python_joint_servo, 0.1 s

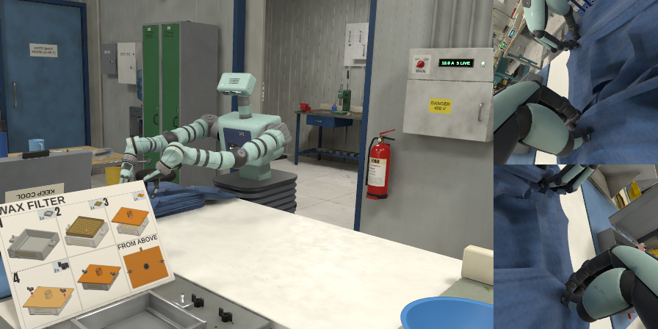R joints 90 15 -34 30 69 -68 -1, 757 -58 881, 13 -15 -98, 76 65 0, 0, tips 14 36 102, 18 48 104, 4 49 105. L joints 83 21 -22 39 76 -80 -17, 738 102 882, 13 11 -99, -58 81 2, 0, tips 13 -35 103, 17 -48 105, 4 -49 104. Torso joints 175. Base. Camera 1861 1620 1386, -73 -66 -19, -67 74 3
right.servo_j([1.566, 0.269, -0.597, 0.525, 1.197, -1.179, -0.022])
right.gripper.move(0.000)
right.move_thumb(0.014, 0.036, 0.102)
right.move_index(0.018, 0.048, 0.104)
right.move_middle(0.004, 0.049, 0.105)
left.servo_j([1.452, 0.358, -0.384, 0.678, 1.335, -1.398, -0.297])
left.gripper.move(0.000)
left.move_thumb(0.013, -0.035, 0.103)
left.move_index(0.017, -0.048, 0.105)
left.move_middle(0.004, -0.049, 0.104)
torso.move(0.175)
base.move(0.000, 0.000, 0.000)

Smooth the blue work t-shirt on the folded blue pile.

right.servo_j([1.562, 0.268, -0.602, 0.531, 1.188, -1.171, -0.019])
right.move_thumb(0.015, 0.047, 0.098)
right.move_index(0.017, 0.039, 0.101)
right.move_middle(0.004, 0.044, 0.103)
left.servo_j([1.438, 0.365, -0.382, 0.690, 1.335, -1.398, -0.301])
left.move_thumb(0.014, -0.049, 0.097)
left.move_index(0.017, -0.037, 0.101)
left.move_middle(0.004, -0.044, 0.102)
